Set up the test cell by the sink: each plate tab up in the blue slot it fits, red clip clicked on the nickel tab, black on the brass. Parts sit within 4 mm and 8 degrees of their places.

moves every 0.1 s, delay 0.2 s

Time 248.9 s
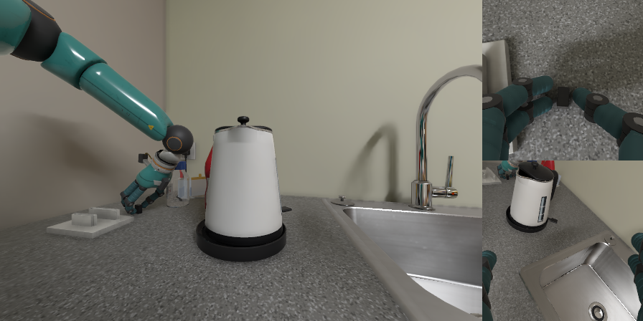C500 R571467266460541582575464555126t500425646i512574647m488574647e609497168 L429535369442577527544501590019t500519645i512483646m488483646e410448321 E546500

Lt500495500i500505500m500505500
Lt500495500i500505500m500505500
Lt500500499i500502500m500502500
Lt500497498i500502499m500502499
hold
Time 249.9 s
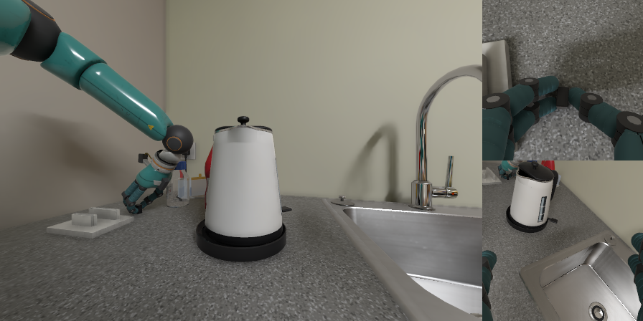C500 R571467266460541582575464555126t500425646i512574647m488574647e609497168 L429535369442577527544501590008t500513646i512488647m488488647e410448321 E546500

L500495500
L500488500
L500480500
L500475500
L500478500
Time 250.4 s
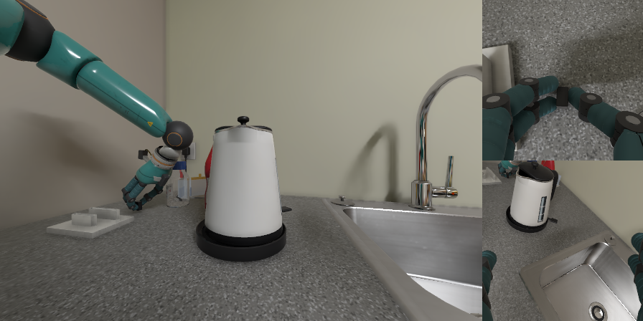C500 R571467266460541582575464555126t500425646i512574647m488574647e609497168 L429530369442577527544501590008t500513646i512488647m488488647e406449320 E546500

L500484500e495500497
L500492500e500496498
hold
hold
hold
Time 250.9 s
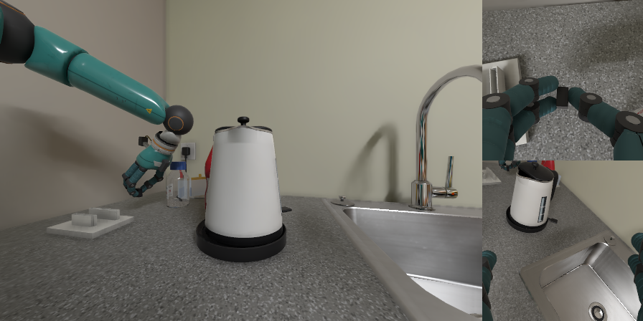C500 R571467266460541582575464555126t500425646i512574647m488574647e609497168 L429524369442577527544501590008t500513646i512488647m488488647e403450318 E546500

L499496501500503500500e503489495
L496489503500506501500e504478489
L493480506500511501500e501472481
L491476509500515501500e498470475
L490475512501517501500e499469472
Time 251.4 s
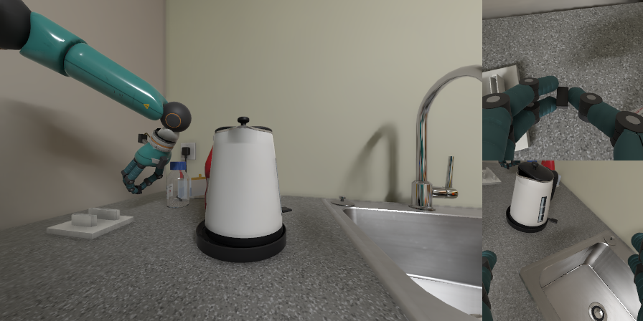C500 R571467266460541582575464555126t500425646i512574647m488574647e609497168 L428519370444576533552502585008t500513646i512488647m488488647e404443314 E546500

L490475514501518502500e498473473
L492478517501519502500e496482477
L494482519501519502500e492491481
L496484520501519501500e489498485
L497485520501518501500e489499487
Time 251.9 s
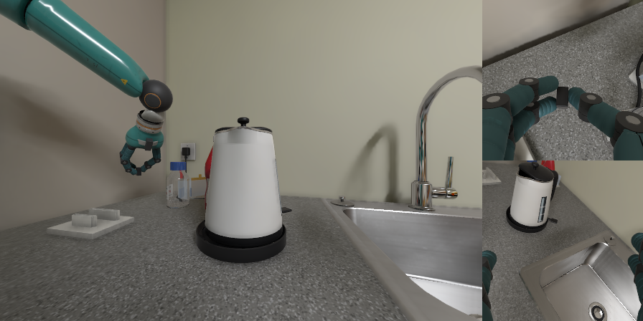C500 R571467266460541582575464555126t500425646i512574647m488574647e609497168 L424507379456574551578502563008t500513646i512488647m488488647e402431301 E546500

L498486521501518501500e492499490
L500489522501518501500e490503494
L502491522501519501500e488508496
L503493522501519501500e489508498
L504495522501519500500
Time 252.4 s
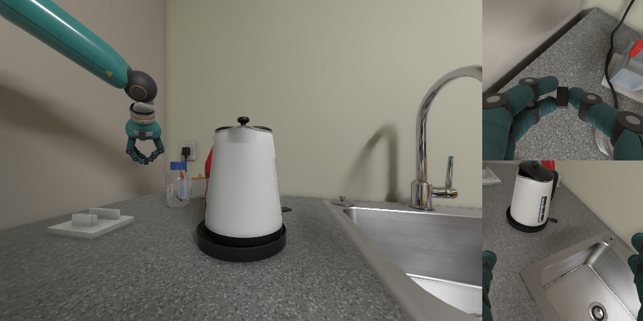C500 R571467266460541582575464555126t500425646i512574647m488574647e609497168 L424500391475572565594503533008t500513646i512488647m488488647e396433296 E546500

L506494522502518500500
L508498522501518500500
L509499522501519500500
L510499521502519500500
L511500519502519500500
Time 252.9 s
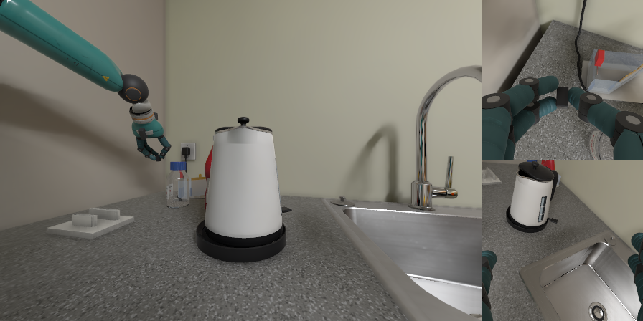C500 R571467266460541582575464555126t500425646i512574647m488574647e609497168 L428498403498571571600503499008t500513646i512488647m488488647e393437299 E546500

L513502519501519500500
L515503519501519499500
L517504518501519499500
L518505517502519499500
L519506515502518500500
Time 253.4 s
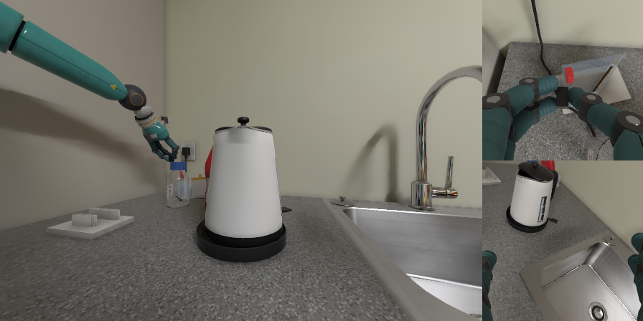C500 R571467266460541582575464555126t500425646i512574647m488574647e609497168 L436499413523569569594503466008t500513646i512488647m488488647e391446306 E546500

L521507514502518500500
L524509513501519499500
L525510512501519499500
L526510510502519499500
L525509509502518499500
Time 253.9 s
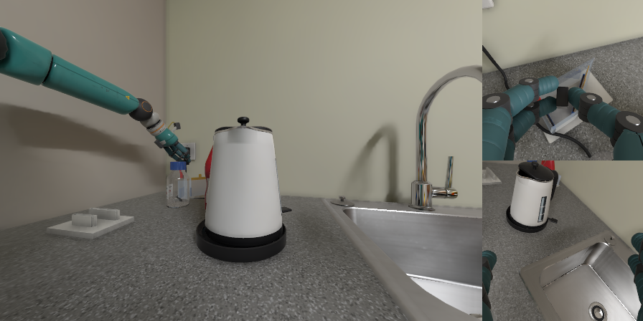C500 R571467266460541582575464555126t500425646i512574647m488574647e609497168 L448503420546567558577503436008t500513646i512488647m488488647e395456316 E546500

L519507506501513499500
L513505504501509499500
L507502502
L502501500
L500500499500500500500
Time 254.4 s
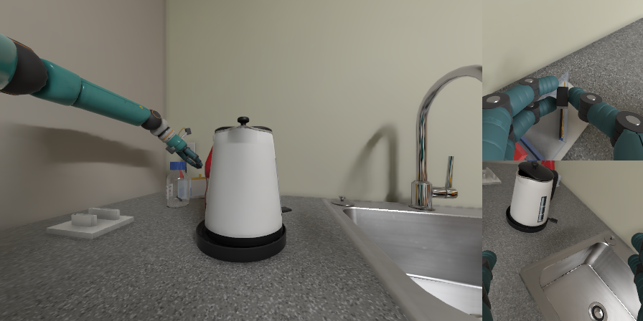C500 R571467266460541582575464555126t500425646i512574647m488574647e609497168 L457506423559565549562503422008t500513646i512488647m488488647e400463323 E546500

hold
L499501500
L499505500
L499510500500500501500
L500512500
L500511500
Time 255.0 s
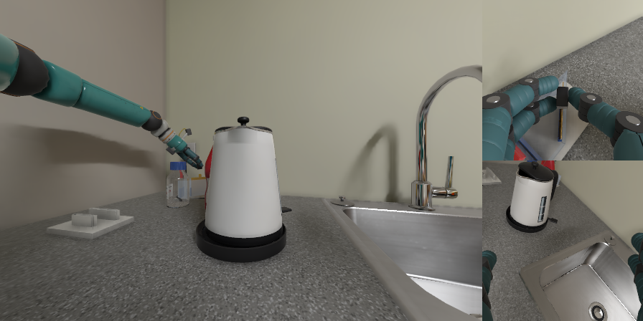C500 R571467266460541582575464555126t500425646i512574647m488574647e609497168 L457508423558565549562503422008t500513646i512488647m488488647e400463323 E546500

L500508500
L500506500
L501503501499500502500
L502501502498500503500
L502501502498500503500
